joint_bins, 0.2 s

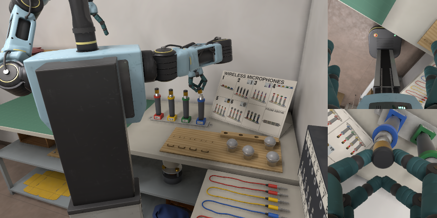R joints 94 68 -101 83 -102 82 111, 514 -482 1002, 7 -23 -97, 8 97 -22, 17, tips 19 -16 130, 19 17 131, -19 4 126, -19 -6 127. L joints 144 0 -128 51 -28 103 -51, 482 38 1338, 0 0 -100, 0 -100 0, 112, tips 19 66 131, 19 -66 131, -19 -66 131, -19 66 131. Torso joints 766. Base. Camera -713 -133 1441, 91 -11 -40, -14 -99 -6

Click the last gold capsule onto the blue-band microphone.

126 130 128 128 129 124 127 6 128 129 127 128 126 125 128 126 126 128 130 126 128 128 128 128 128 128 128 255 128 128 128 128 128 128 128 128 128 128 128 128 128 128 128 128
